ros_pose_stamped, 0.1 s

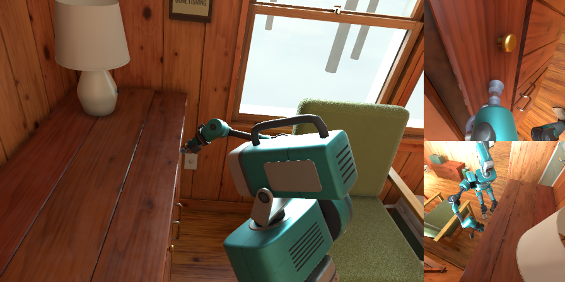R 677 -221 58, 51 52 -68, -32 -62 -71, 40. Camera -70 463 791, 55 -63 -55, -71 -70 10
pose: {position: {x: 0.6765, y: -0.2206, z: 0.0585}, orientation: {x: -0.881, y: 0.258, z: -0.188, w: 0.350}}
gripper: {position: 0.0400}

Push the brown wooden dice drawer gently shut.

pose: {position: {x: 0.6824, y: -0.2132, z: 0.0575}, orientation: {x: -0.882, y: 0.257, z: -0.187, w: 0.349}}
